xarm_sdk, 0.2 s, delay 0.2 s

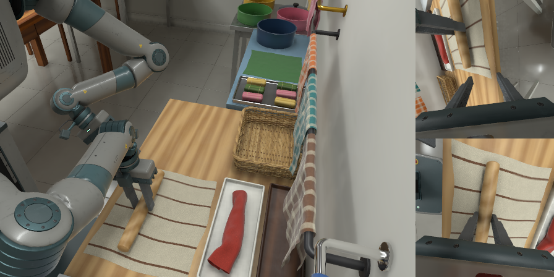R 465 -9 852, 14 0 -99, 99 1 14, 37. L 351 149 863, 72 0 -70, -70 0 -72, 68. Base. Camera 764 -515 1616, -17 73 -67, 97 25 3
right.set_servo_cartesian([464.7, -9.1, 851.6, 171.8, -0.1, 90.4])
right.set_gripper_position(249)
left.set_servo_cartesian([351.4, 149.1, 862.7, -134.2, -0.2, -90.0])
left.set_gripper_position(449)
base.move(0.0, 0.0, 0.0)

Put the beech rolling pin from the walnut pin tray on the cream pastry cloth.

right.set_servo_cartesian([466.3, -8.8, 850.5, 171.7, -0.1, 90.4])
right.set_gripper_position(125)
left.set_servo_cartesian([351.3, 149.1, 862.8, -134.2, -0.2, -90.0])
base.move(0.0, -0.2, 0.0)
